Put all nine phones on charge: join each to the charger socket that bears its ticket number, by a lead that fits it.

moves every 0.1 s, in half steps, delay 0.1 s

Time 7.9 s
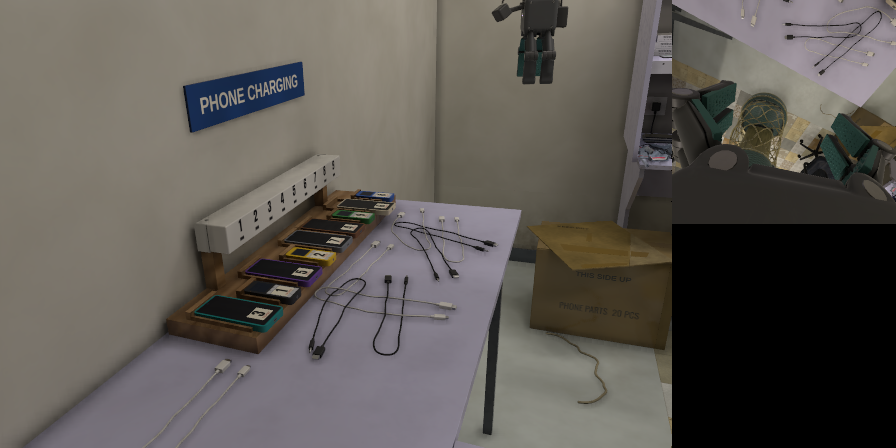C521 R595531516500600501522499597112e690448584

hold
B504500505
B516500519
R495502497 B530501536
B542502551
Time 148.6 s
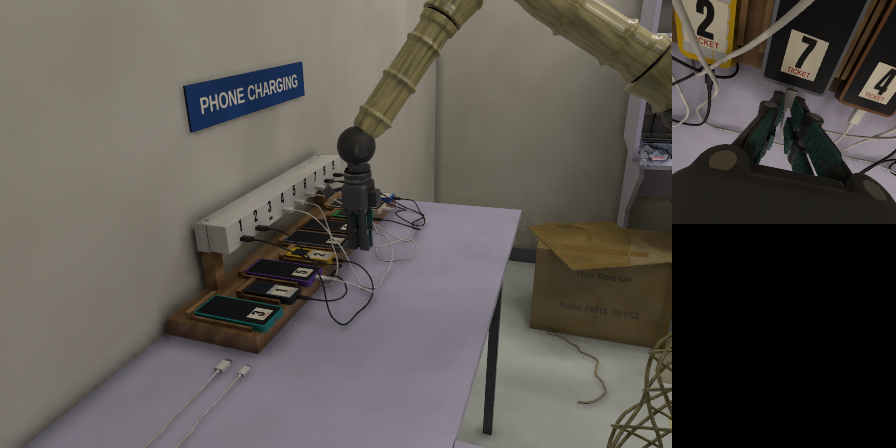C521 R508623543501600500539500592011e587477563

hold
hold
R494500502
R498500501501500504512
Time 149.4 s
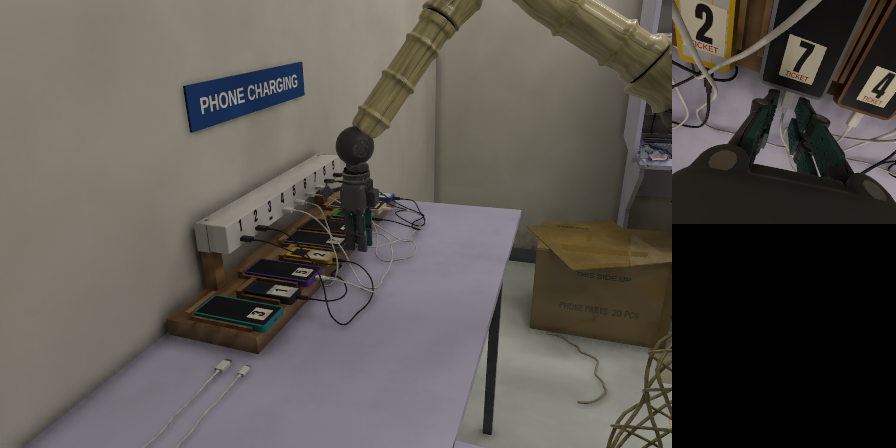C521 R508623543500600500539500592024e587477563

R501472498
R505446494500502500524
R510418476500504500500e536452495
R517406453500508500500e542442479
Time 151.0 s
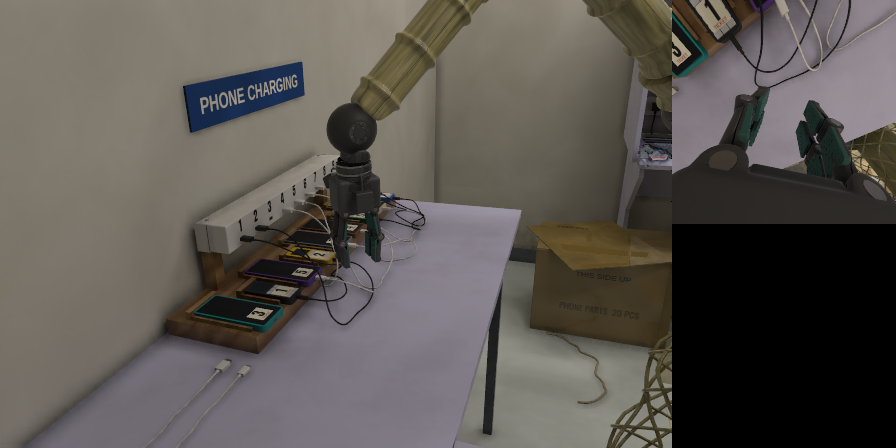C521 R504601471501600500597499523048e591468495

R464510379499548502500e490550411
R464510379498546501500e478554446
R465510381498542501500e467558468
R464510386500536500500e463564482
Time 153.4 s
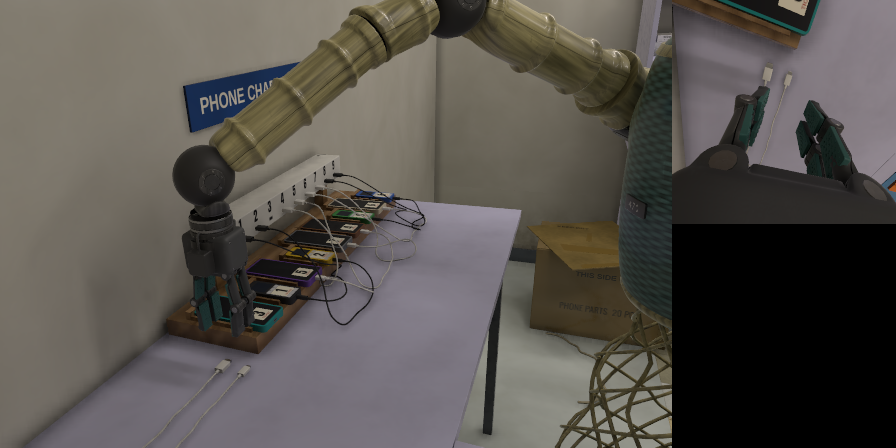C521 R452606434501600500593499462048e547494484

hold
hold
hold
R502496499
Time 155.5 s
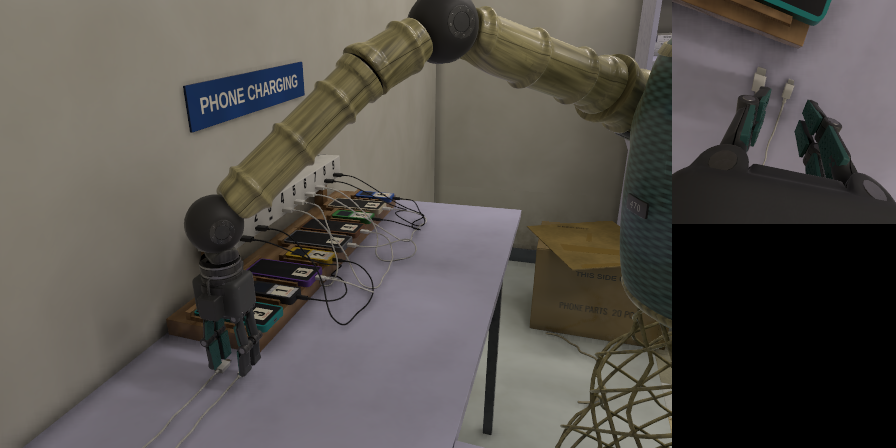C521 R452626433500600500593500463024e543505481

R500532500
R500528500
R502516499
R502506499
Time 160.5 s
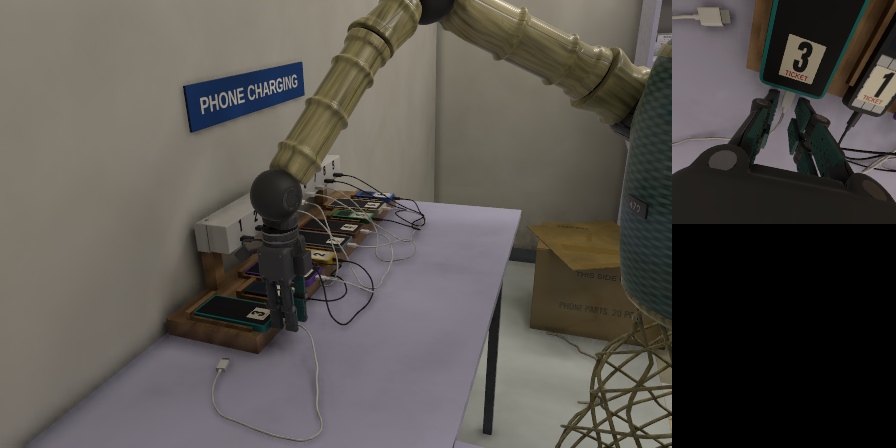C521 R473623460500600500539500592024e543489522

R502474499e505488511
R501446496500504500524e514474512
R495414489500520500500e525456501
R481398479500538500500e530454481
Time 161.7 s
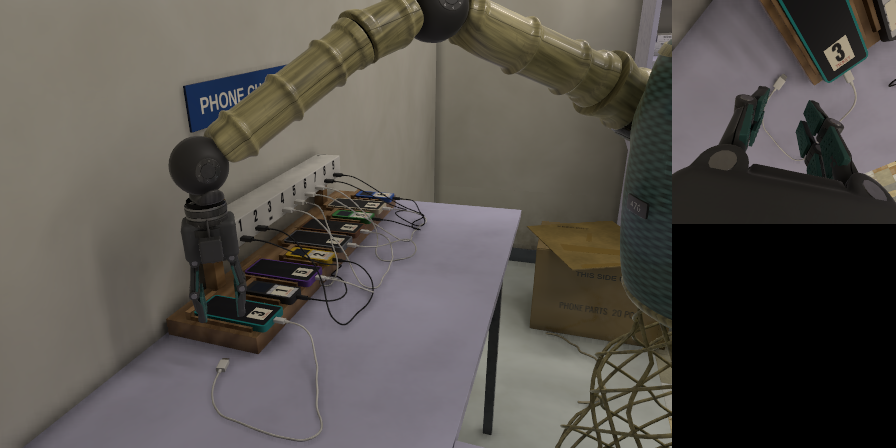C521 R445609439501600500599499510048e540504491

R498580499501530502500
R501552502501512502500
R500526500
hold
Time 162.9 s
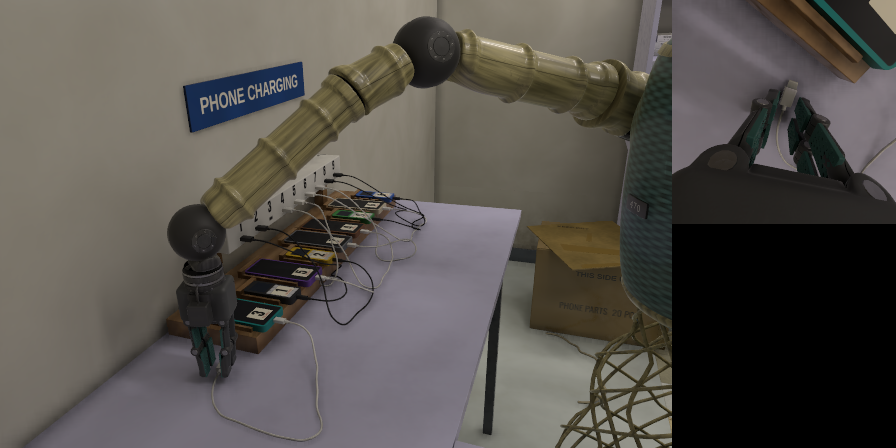C521 R444631438500600500600500492024e537516488

R501508498
hold
hold
R501500502500500500476
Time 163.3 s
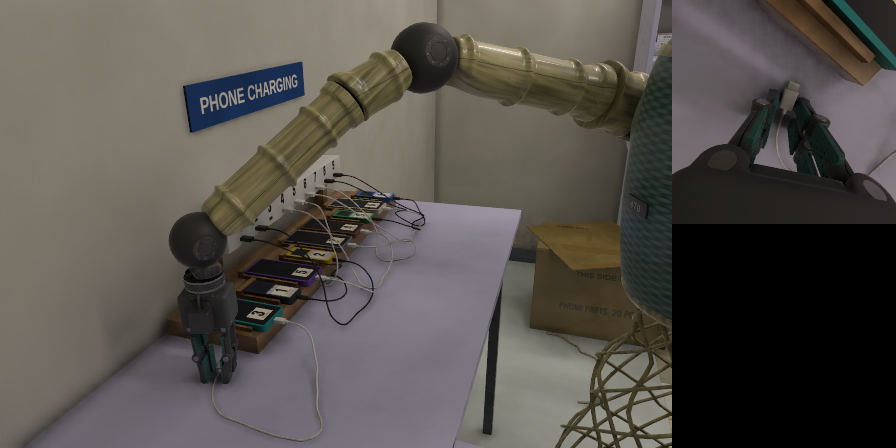C521 R444632438500600500600500491024e537516488

hold
hold
hold
hold
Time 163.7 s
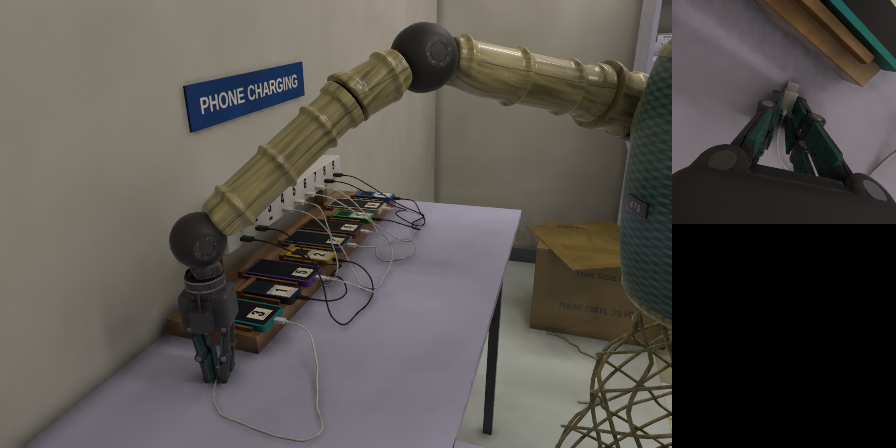C521 R444632438500600500600500491015e537516488

hold
R500478500
R500450500500498500500
R500418500500492500500
R502398499500484500500
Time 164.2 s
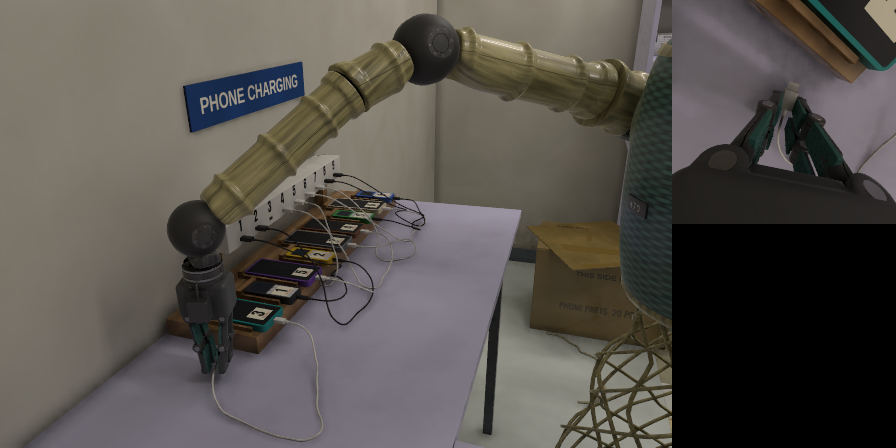C521 R444623438500600500600500494015e539510488

R504386505500476500500e518434524
R511384516500472500500e517430537
R524400545499468498500
R539424574499464498500
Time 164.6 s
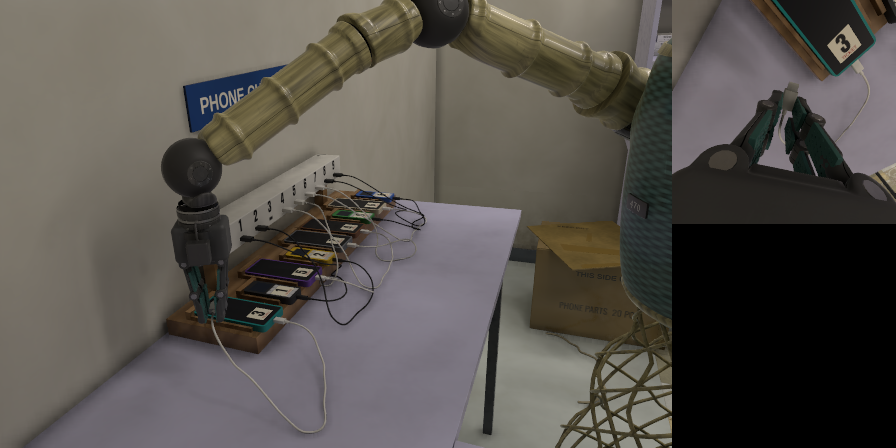C521 R447599442499600500599501514015e543494496

R549456594499460498500
R556482604502458499500
R559496608502458499500e525444603
R559498608499458498500
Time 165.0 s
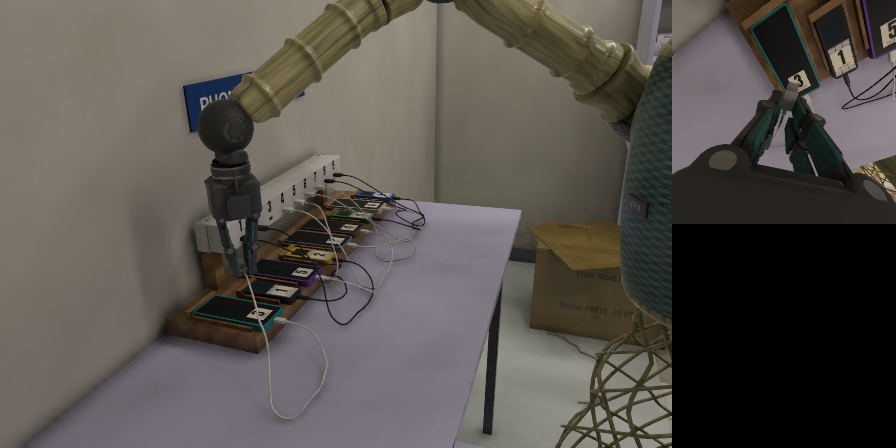C521 R458593464499600500590501544015e550478516

R558500610499456498500
R558500612501456498500
R560500609501458498500e534472607
R559500608502460499500e537478610
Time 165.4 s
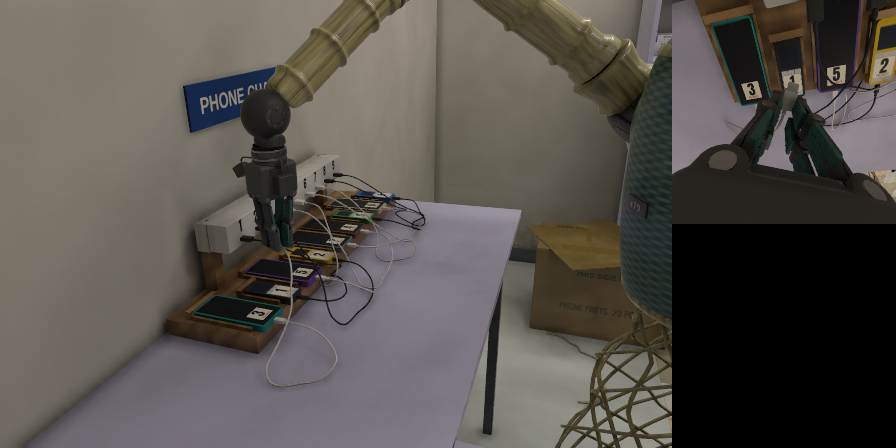C521 R471593487500600500571501570015e558469539

R556500611500462500500
R552500610499464498500
R531504612501466498500e534504599
R503510610502472499500e521520590
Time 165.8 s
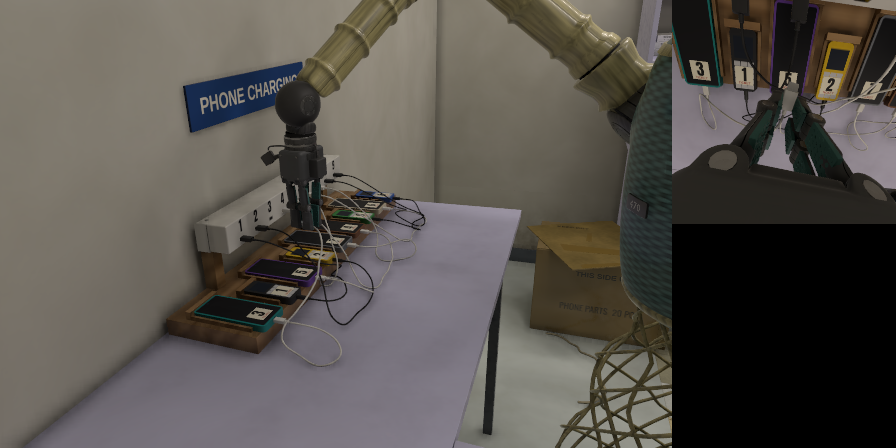C521 R482593511499600499549501587015e567467562

R470516588502480499500
R447518560502486499500
R448514530
R464508513
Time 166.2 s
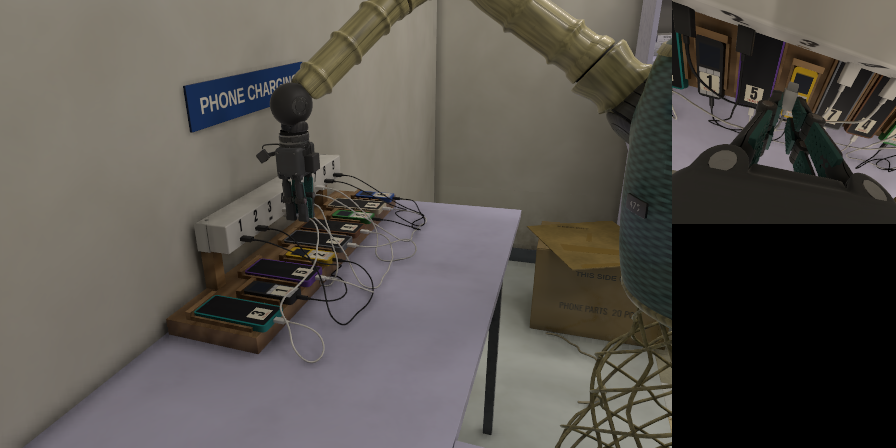C521 R473596525500600500539500592015e564475571

R483500505501500502500
hold
hold
hold
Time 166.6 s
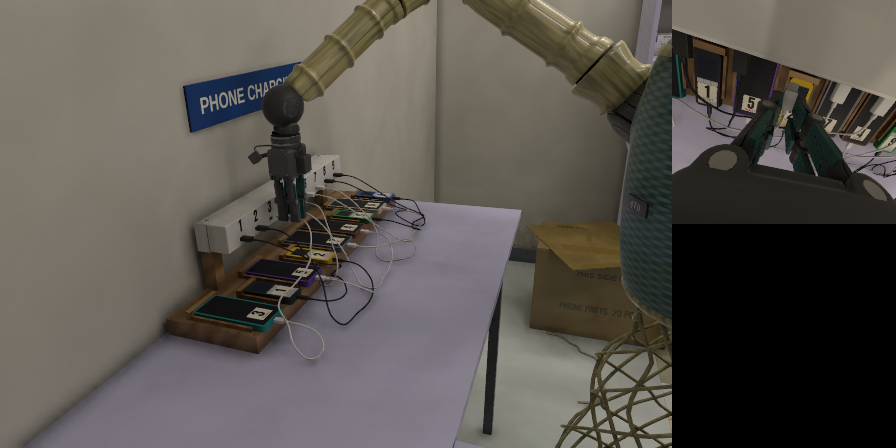C521 R471597526500600500539500592015e563476571

hold
hold
R501500498
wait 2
R499498498
hold
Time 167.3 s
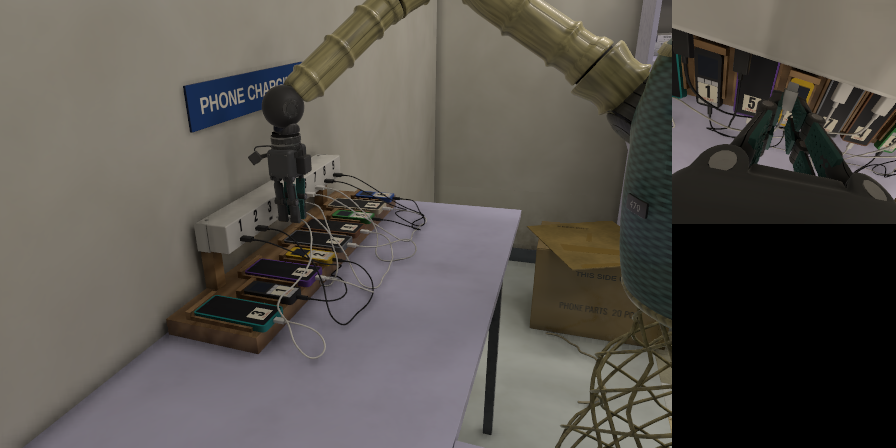C521 R471596526500600500539500592015e563475570

R500500500
R492506502
R485508506
R485508506
R487502504
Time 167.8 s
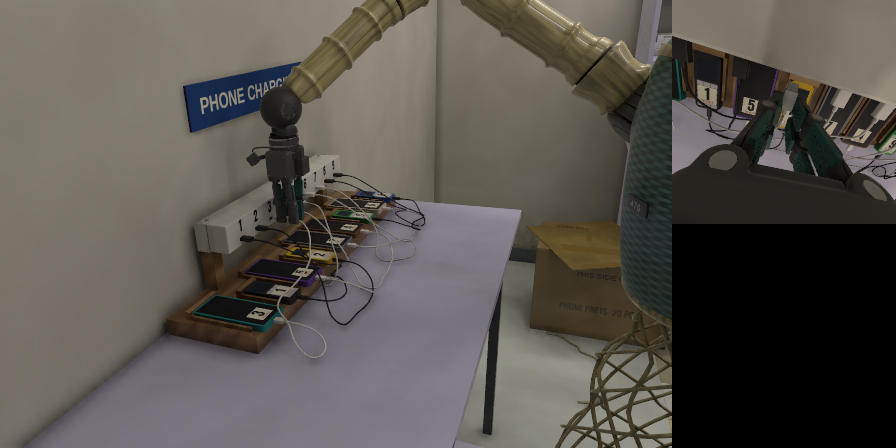C521 R469598527500600500539500592015e562477570

R490500503e493512506
R490498503e495510506
R489500505
R485500506
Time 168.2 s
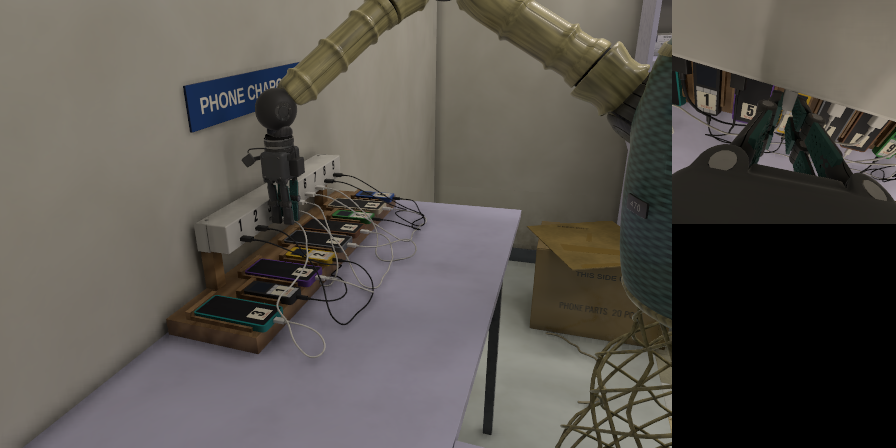C521 R467598528500600500539500592015e561479571

R483500507
R481500508
hold
hold
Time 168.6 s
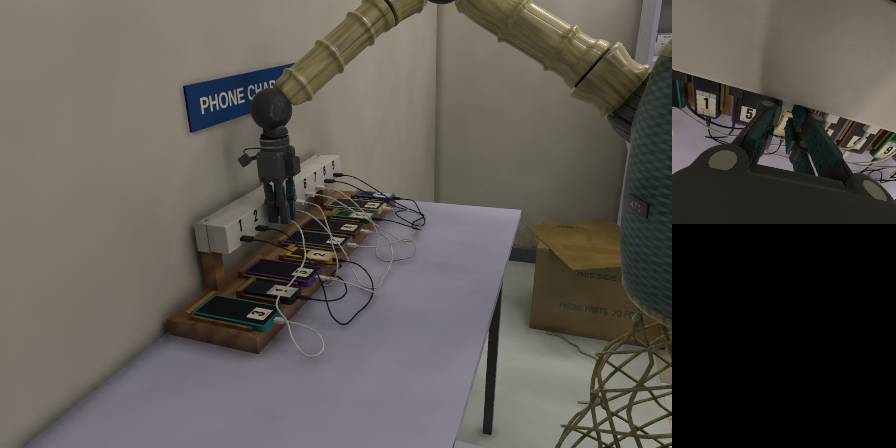C521 R465598529501600500539500592015e560481571

R494500502
R500500500501500502512
hold
R501500498
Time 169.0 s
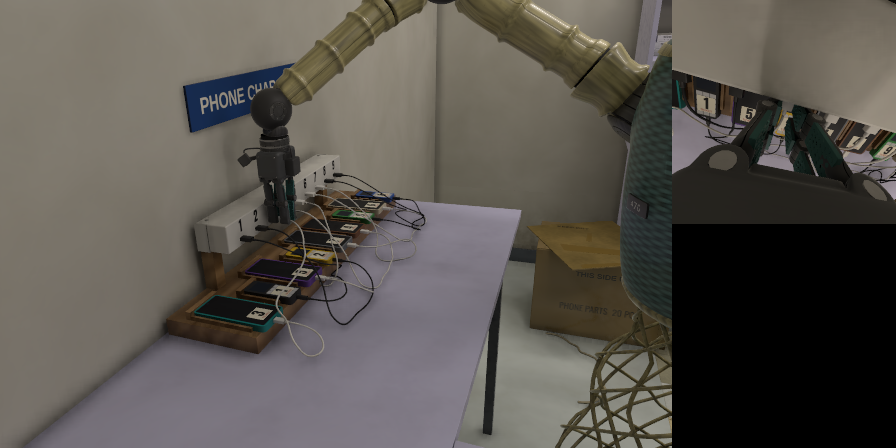C521 R465598529501600500539500592026e560480571

hold
R504494499
R508474498
R521452492500500500540
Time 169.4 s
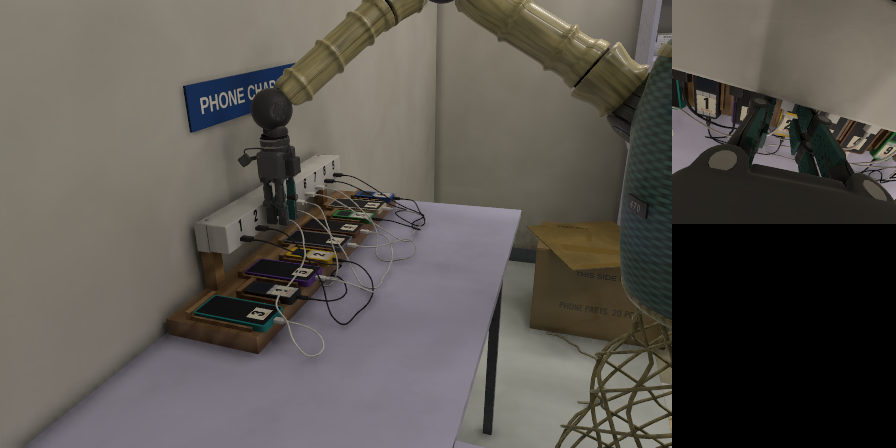C521 R465597528500600500539500592027e561478571

R559450474500500500540e542452508
R595458463501500502540e558438512
R611450473502500508540e580422510
R612436490506502513540e598416515
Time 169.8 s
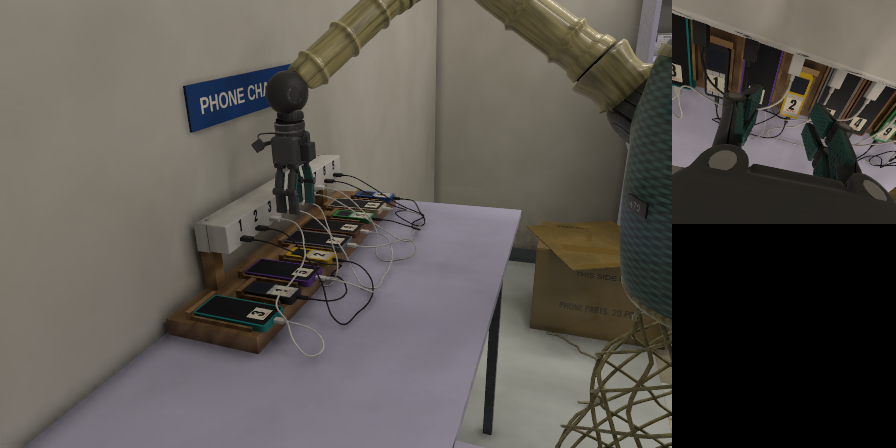C521 R480587523498600500539500592074e574465572

R604420507510504518530e610436548
R596408520511504522500e612466590
R590406528511502524500e611496615
R586406529512502526500e605514615
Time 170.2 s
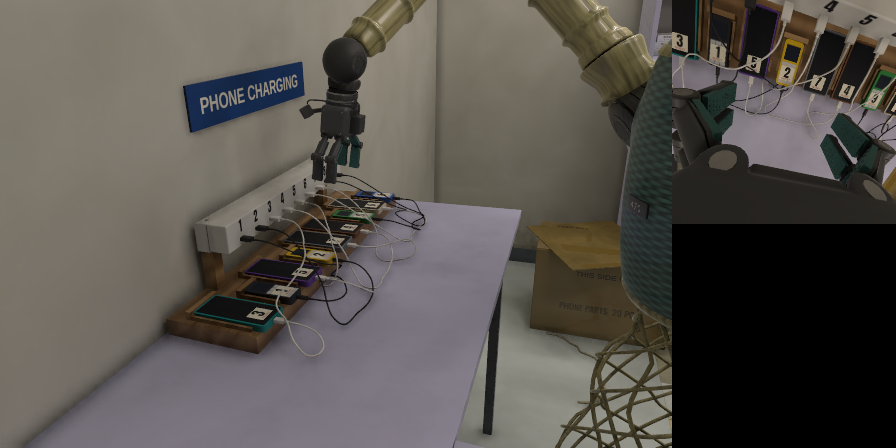C521 R502570525483598507541500591112e598456588

R578412525511504524500e602506582
R569420521510504518500e593490547
R552442514507502510500e563500537
R532462509504500505500e530520539
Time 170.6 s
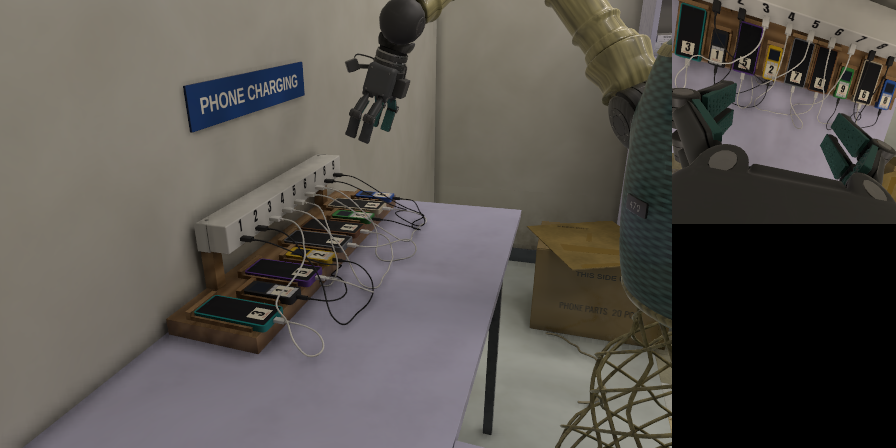C521 R518552530467593515543501590112e618457602

R512484507e508520527
Re500508508
hold
hold
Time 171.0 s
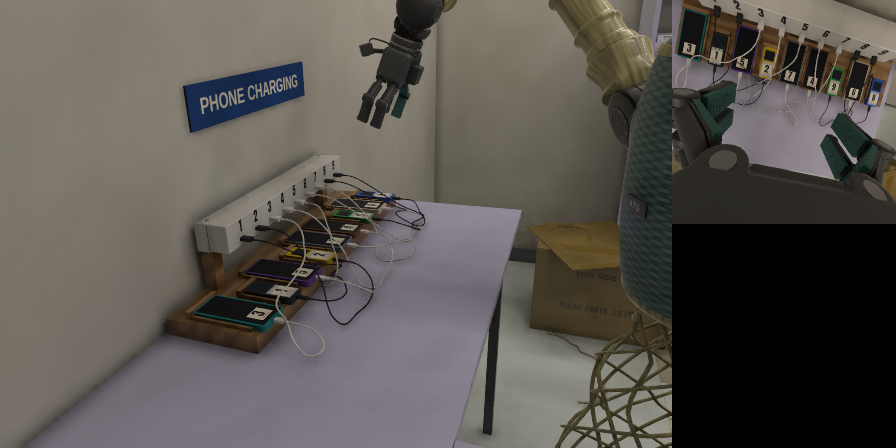C521 R521549531466593516543501590112e619459606

hold
hold
R500500500
hold
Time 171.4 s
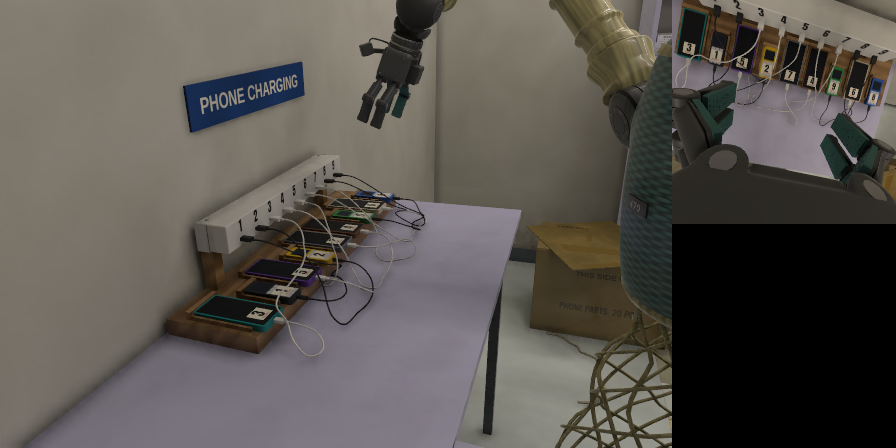C521 R521549531466593516543500590112e619459605

hold
hold
hold
hold
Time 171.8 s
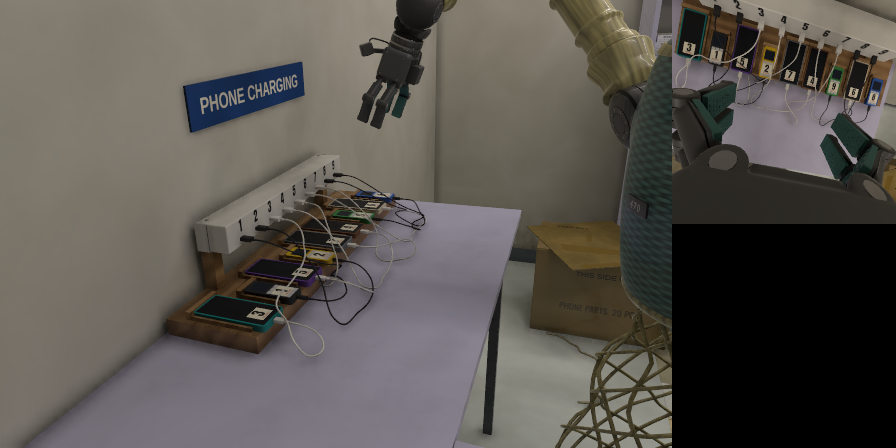C521 R521549531466593516543500590112e619459605

hold
hold
hold
hold
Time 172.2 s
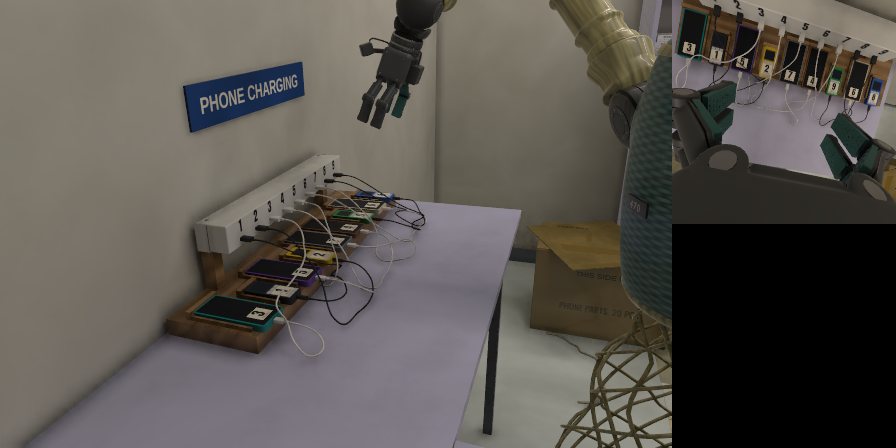C521 R521549531466593516543500590112e619459605

hold
hold
hold
hold
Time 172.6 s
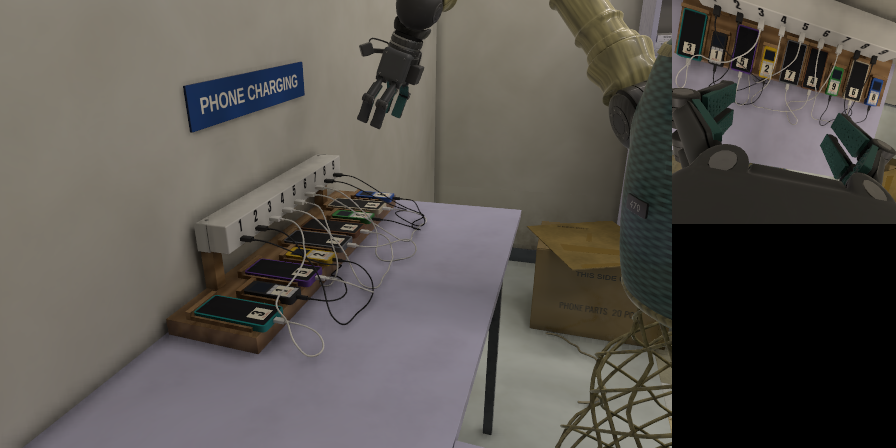C521 R521549531466593516543500590112e619459605

done
